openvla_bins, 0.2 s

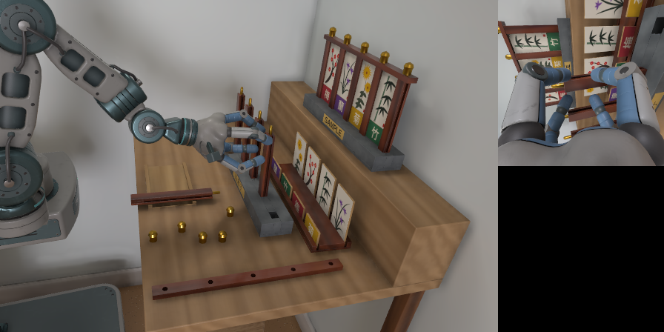R 22 -51 904, 90 13 41, -43 22 88, 50, tips 0 -35 157, 35 0 157, 0 34 158, -35 0 157. Base. Camera 595, 9 -86 -50

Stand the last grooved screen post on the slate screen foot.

117 130 127 122 117 146 80 128 128 128 128 128 128 128 128 128 128 128 128 128 128 128
